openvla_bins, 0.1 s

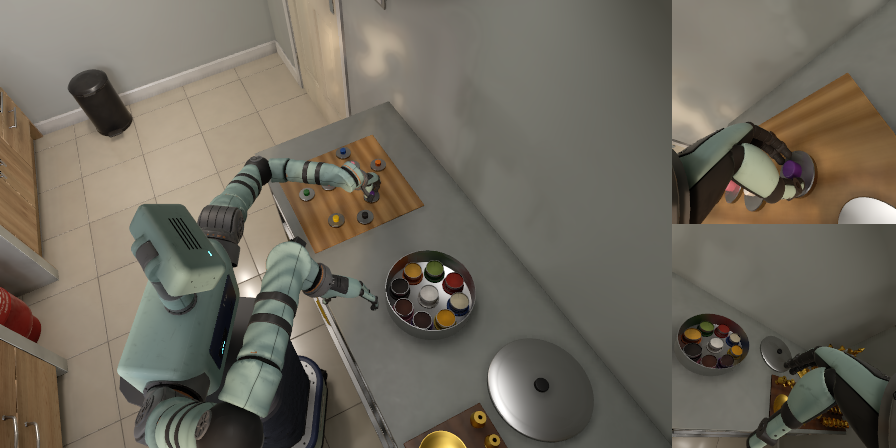R 28 162 937, 9 56 82, 99 2 -12, 81, tips 13 -10 103, 18 89 104, 3 90 105. L 120 -104 1515, 9 56 83, -58 70 -41, 29, tips 13 -20 104, 18 -60 105, 4 -61 105. Base. Camera 1232, -9 -56 -82

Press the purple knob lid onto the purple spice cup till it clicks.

128 128 128 128 128 128 255 128 128 128 128 128 128 128 128 128 128 128 129 128 128 128 71 128 127 128 128 129 128 128 128 128 128 128 128
